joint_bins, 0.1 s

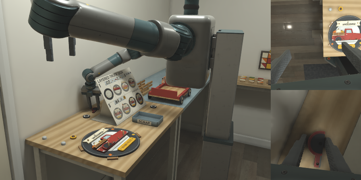R joints 72 25 -104 67 -112 76 -48, 701 -274 17, 4 -31 -95, -99 -16 0, 47. L joints 111 60 -84 117 111 -106 61, 485 330 479, 0 0 -100, 0 -100 0, 128. Torso joints 828. Base. Camera -116 1121 636, 33 -90 -29, -93 -36 2

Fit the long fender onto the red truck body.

128 127 128 127 128 129 128 5 128 128 128 128 128 128 128 255 128 128 128 128
